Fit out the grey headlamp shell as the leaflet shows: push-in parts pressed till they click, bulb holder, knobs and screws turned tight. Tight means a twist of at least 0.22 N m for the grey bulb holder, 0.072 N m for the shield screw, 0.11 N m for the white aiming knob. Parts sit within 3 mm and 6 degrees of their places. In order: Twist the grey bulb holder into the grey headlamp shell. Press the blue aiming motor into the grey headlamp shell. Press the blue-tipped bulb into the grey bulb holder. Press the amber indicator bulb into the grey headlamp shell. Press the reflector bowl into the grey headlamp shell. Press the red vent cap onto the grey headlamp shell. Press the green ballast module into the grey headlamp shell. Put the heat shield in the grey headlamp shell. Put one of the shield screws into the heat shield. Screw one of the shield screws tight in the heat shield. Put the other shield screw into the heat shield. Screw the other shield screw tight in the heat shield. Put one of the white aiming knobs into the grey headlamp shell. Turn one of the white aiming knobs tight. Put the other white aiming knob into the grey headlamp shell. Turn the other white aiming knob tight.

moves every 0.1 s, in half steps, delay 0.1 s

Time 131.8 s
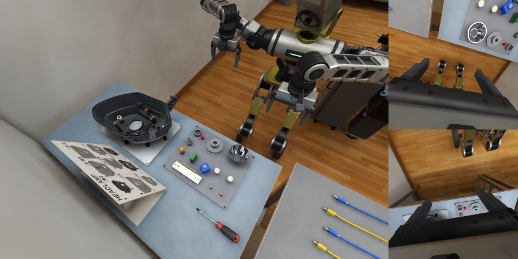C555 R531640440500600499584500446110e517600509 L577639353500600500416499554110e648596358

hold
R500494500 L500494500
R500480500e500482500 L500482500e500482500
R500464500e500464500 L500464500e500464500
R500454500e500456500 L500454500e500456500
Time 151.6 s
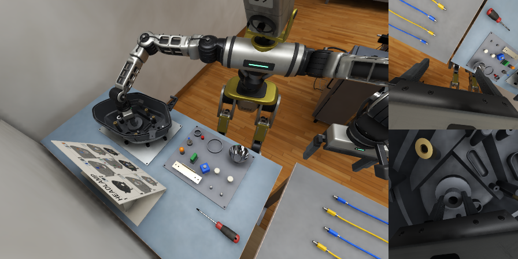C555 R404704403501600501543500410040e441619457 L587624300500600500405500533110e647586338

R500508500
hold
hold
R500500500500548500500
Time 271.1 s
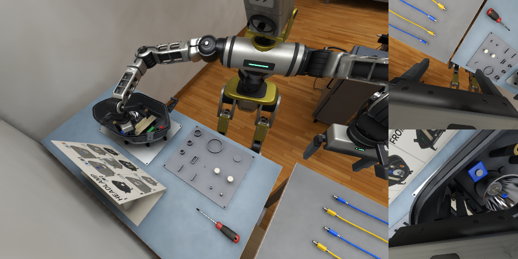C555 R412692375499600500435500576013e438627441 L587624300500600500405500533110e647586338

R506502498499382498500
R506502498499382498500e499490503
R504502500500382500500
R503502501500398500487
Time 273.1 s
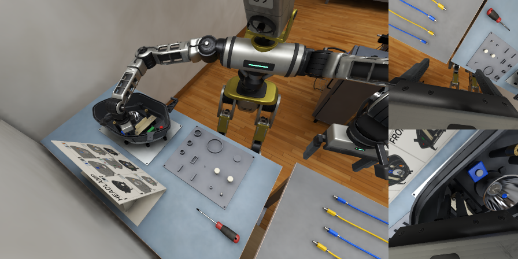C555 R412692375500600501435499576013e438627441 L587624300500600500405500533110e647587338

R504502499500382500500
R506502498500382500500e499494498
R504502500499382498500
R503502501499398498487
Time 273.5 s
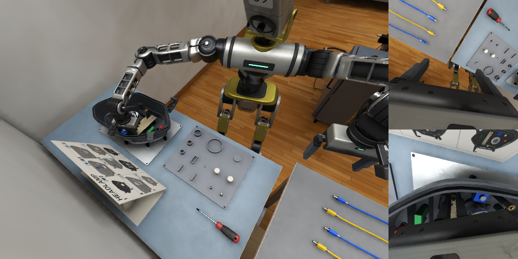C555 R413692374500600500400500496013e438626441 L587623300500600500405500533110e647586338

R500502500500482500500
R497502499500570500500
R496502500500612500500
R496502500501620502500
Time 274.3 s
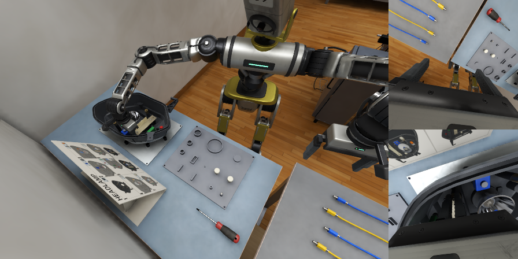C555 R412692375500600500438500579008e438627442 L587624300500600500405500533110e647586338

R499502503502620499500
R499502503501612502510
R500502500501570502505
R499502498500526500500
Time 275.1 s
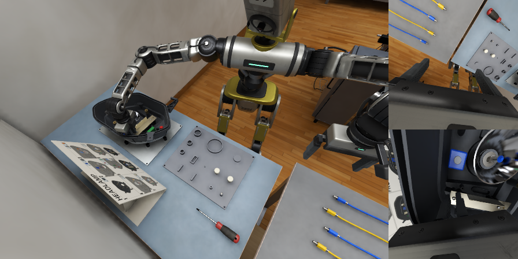C555 R412692376500600500521500598013e438627442 L587624300500600500405500533110e647586338

R499502496500400500500
R501502497499384498500
R503502497499382498500 L500500500
R503502497500382500500
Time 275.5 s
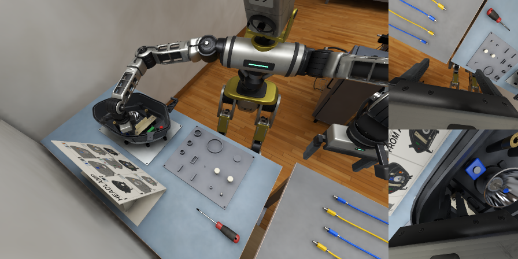C555 R412692375500600500444500583013e438627441 L587624300500600500405500533110e647586338

R506502498500382500500
R506502500499382498500
R504502500502382499500
R504502500502382499500
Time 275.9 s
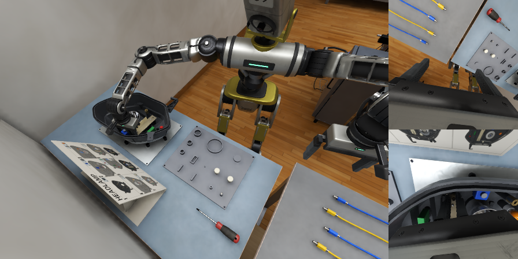C555 R413692374500600500400500508013e438627441 L587624300500600500405500533110e647586338

R504502500500390500487
R503502503500432500500
R499502503500476500500
hold
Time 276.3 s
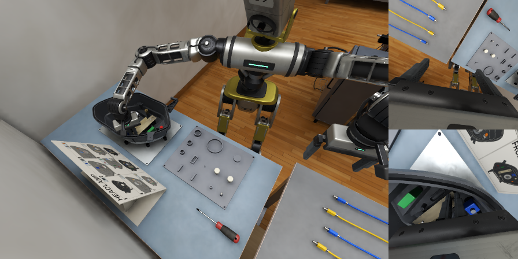C555 R414692374500600500410499456008e438627442 L587624300500600500405500533110e647586338

R496502501500508500500
R496502501502550499500
R494502502502596499500e499494496
R494502502501616502500
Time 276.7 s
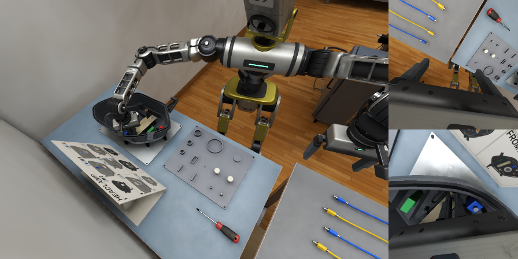C555 R413692374500600500400500490008e438626441 L587624300500600500405500533110e647586338

R494502502501620502500
R494502502501620502500
R496502501500620500500
R496502501500620500500
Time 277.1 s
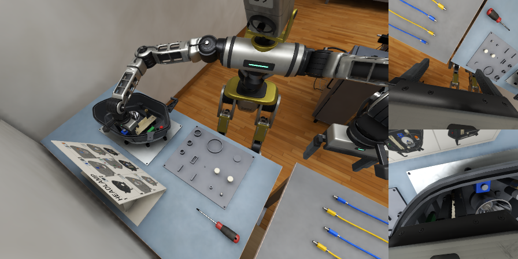C555 R413692375500600500431500572008e438626441 L587624300499600500405500533110e647587338

R497502503501620502500
R499502503501618502500
R499502503500610500500
R498502501500570500500
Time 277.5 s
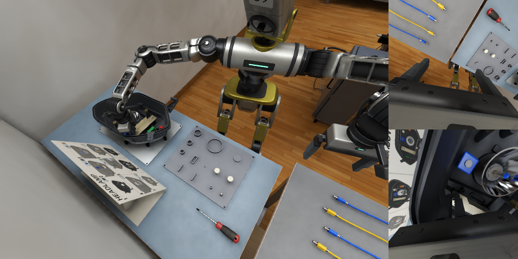C555 R412692376500600500510500599008e438626442 L587624300499600500405500533110e647587338

hold
R499502498500504500500
hold
R499502498500500500510
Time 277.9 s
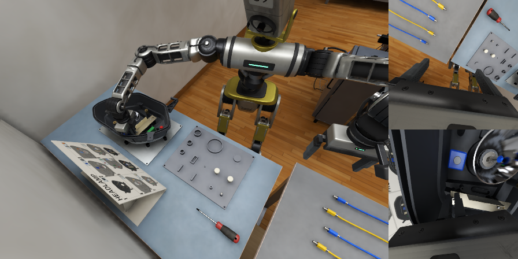C555 R412692376500600500522500598008e438626442 L587624300500600500405500533110e647587338

R499502498500500500505
hold
hold
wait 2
R499502498500448500500
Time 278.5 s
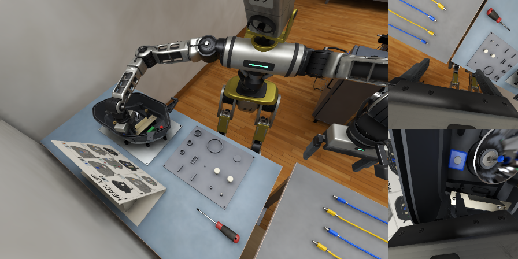C555 R412692376500600500522500598013e438627442 L587624300500600500405500533110e647587338

R499502496500400500500
R502502495500382500500
R505502496499380498500
R506502498501380497500
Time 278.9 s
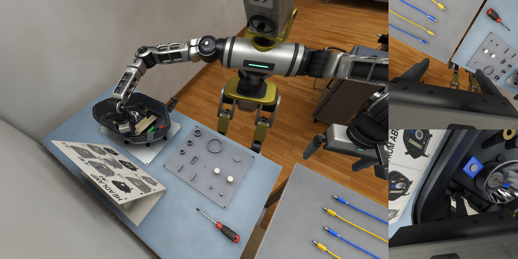C555 R412692375500600500454500589013e438627441 L587624300500600500405500533110e647587338

R504502499502382499500
R506502498500382500500
R506502500499380498500
R505502502501382497500e500494500
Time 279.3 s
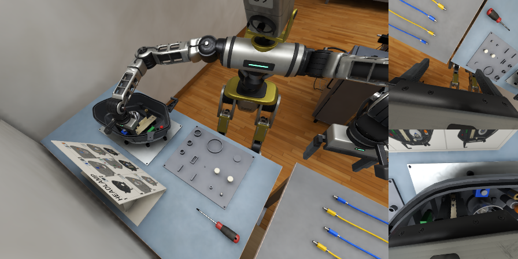C555 R413692374499600500402500519012e438627441 L587624300500600500405500533110e647587338

R503502503500390500487
R503502501500432500500
R498502501500476500500
hold
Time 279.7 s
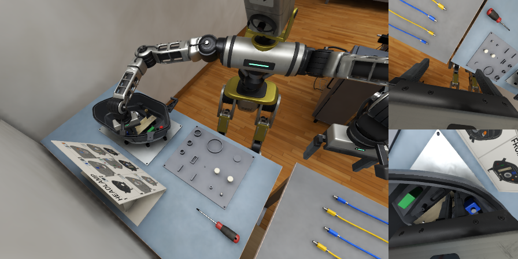C555 R414692374500600500410500457008e438626442 L588624300500600500405500533110e647586338

R498502501500510500500
R497502499500552500500
R496502500500596500500
R496502500501616502500
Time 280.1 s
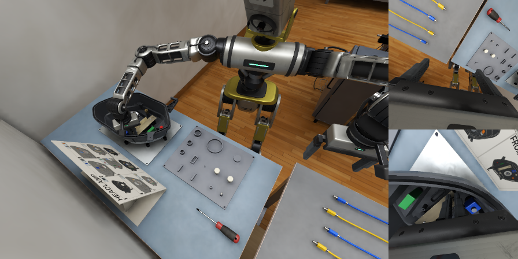C555 R414692374500600500402500480007e438626441 L587624300500600500405500533110e647586338

R494504500501620502500
R496504501500620500500
R496504501500620500500
R497504503500622500500
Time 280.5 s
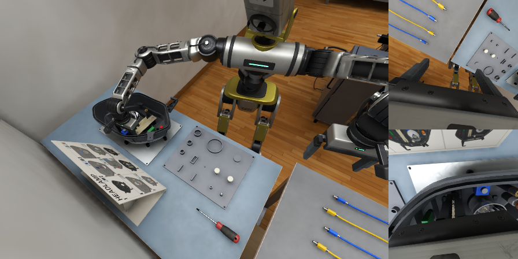C555 R413692375500600500422500563008e438627441 L587624300499600500405500533110e647586338

R497504503501622502500
R499504503501622502500
R499504503500612500500
R498504501500572500500
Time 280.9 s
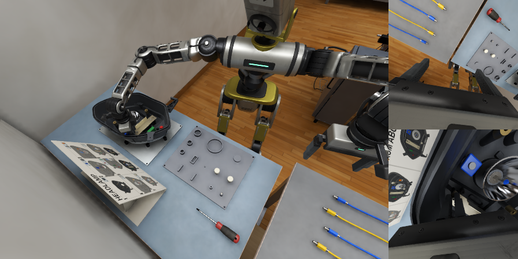C555 R412692376500600500500500600007e438627442 L587624300499600500405500533110e647586338

hold
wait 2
R500502500500500500500
hold
hold
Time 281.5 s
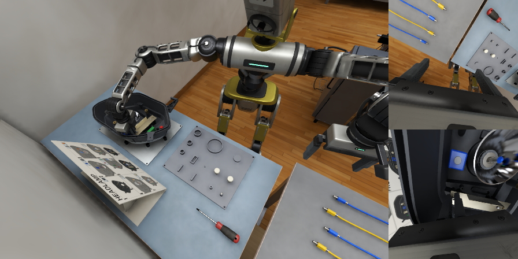C555 R412692376500600500520500598007e438627442 L587624300500600500405500533110e647586338

hold
R500500500500500500500
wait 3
R500500500500500500510
R500500500500500500505
hold
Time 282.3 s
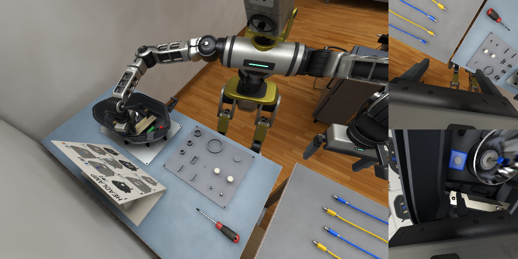C555 R412692376500600500519500598017e438627442 L587624300500600500405500533110e647586338

hold
hold
hold
R499502496500460500500
R498504494500416500500
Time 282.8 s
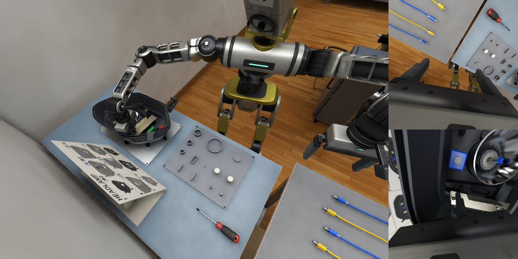C555 R412692376500600500508500600012e438627442 L587624300500600500405500533110e647586338

R500502496500398500500
R503502497500402500488
R502504499499438498500
hold
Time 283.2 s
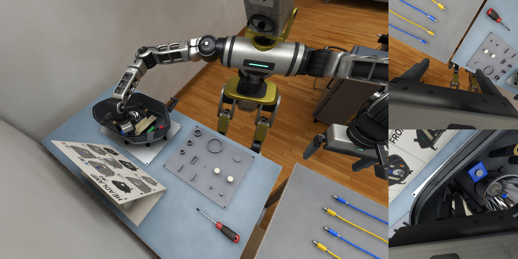C555 R412692375500600500446500584008e438627441 L587624300500600500405500533110e647586338

hold
R500504500500506500500
R500502500501534502500
R499502503501564502500
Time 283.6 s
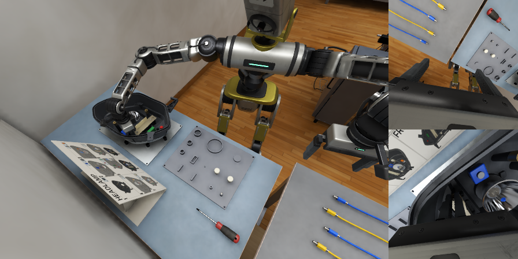C555 R412692375500600500454500589008e438627442 L587624300500600500405500533110e647586338

R499502503500578500500
R499502503500578500500
R498502501500562500500
R500502500500544500500
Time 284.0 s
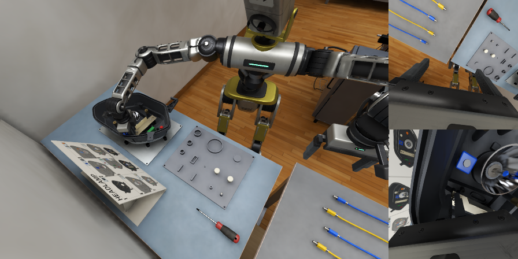C555 R412692376500600500505500600008e438627442 L587624300500600500405500533110e647586338

R500502500500530500500
R500502500500518500500
R499502498500510500500
hold
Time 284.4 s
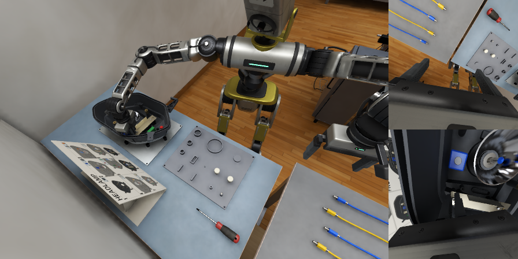C555 R412692376500600500521500598008e438627442 L587624300500600500405500533110e647586338

hold
R500500500
hold
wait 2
R500500500500500500510
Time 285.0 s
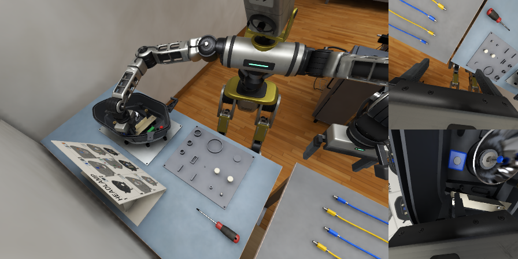C555 R412692376500600500522500598008e438627442 L587624300500600500405500533110e647586338

R500500500500500500505
hold
hold
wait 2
R499490498
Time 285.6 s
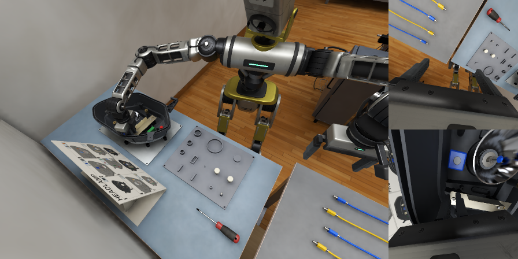C555 R412692376500600500522500598013e438627442 L587624300500600500405500533110e647586338

R501476497
R507448495500498500500
R515424490500496500500
R539412474500492500500
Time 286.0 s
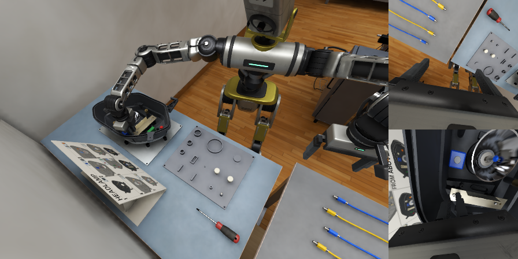C555 R413684375500600500521500598013e438625443 L587624300500600500405500533110e647586338

R564414455502486499500
R584430441502478499500
R598452433500470500507
R606474430500464500500
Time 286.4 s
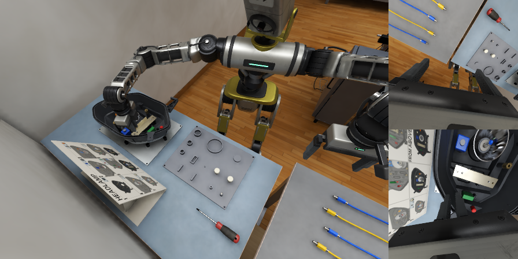C555 R428667364500600500507500600013e438626433 L587624300500600500405500533110e647586338

R607488429502462499500
R608500427501462497500e514508417
R608508427499460498500e519500417
R608514427498460501500e525502417
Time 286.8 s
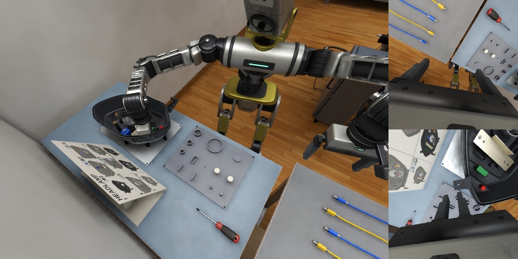C555 R452665348500600501478499598020e441629415 L587624300500600500405500533110e647586338

R607520429500460500500e532500414
R607526429499460498500e541504413
R605532428499462498500e549510413
R603538429499462498500
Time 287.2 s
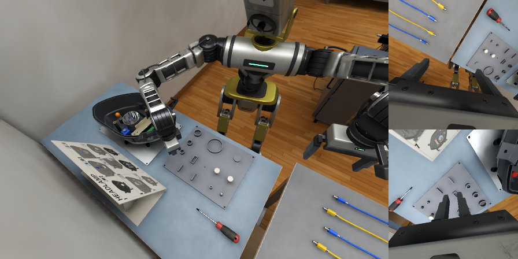C555 R476670333500600501450499586020e450630395 L587624300500600500405500533110e647586338

R604540431500460500500
R603546433498462501500
R598552433497466499500
R594562434499472498500
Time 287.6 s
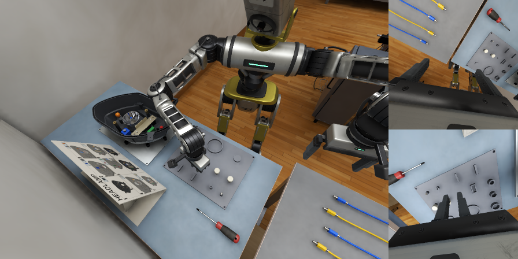C555 R499679317499600501427499568020e466633378 L587624300500600500405500533110e647586338

R590570438499480498500
R577576450498488501500
R556576463498494501500
R530564477
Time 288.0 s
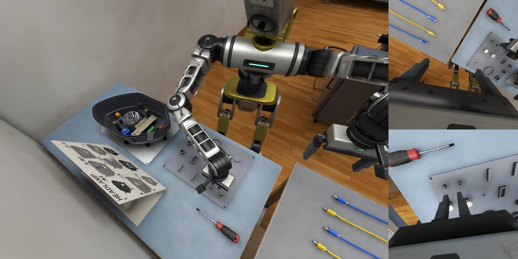C555 R518694305499600501418499557020e486638368 L587624300500600500405500533110e647586338

R509546490
R501530497
R500518500
hold
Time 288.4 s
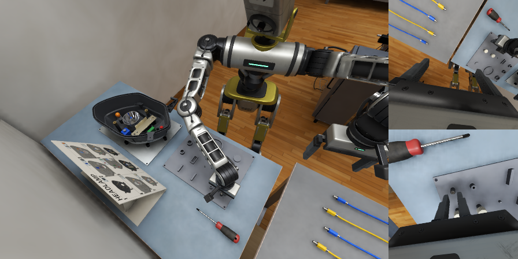C555 R520703303500600501418499557020e490641368 L587624300500600500405500533110e647586338

hold
hold
hold
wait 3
R501510502500500500491
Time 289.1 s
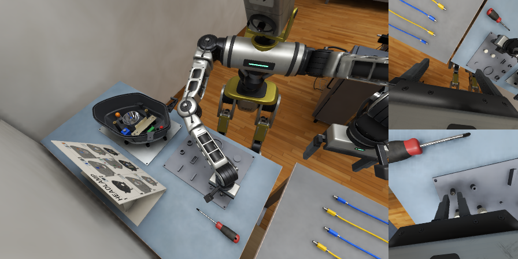C555 R520704303500600500418500557020e489641368 L587624300500600500405500533110e647586338

R503516503
R503518503
R503514501
R500510500
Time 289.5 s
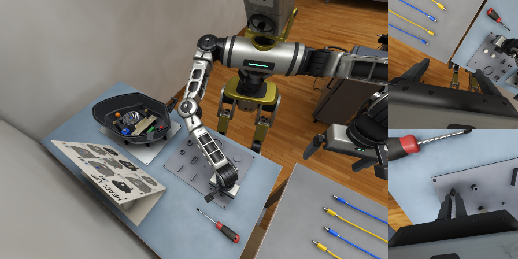C555 R521707304500600501418500557011e490643368 L587624300500600500405500533110e647586338

R500508500
hold
hold
R500504500500500500489
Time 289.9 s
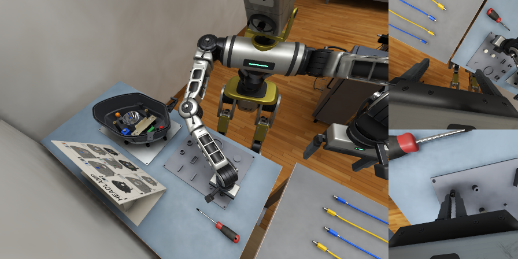C555 R521708304500600500418500557011e490643368 L587624300500600500405500533110e647586338

hold
hold
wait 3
R498494501
R498478501
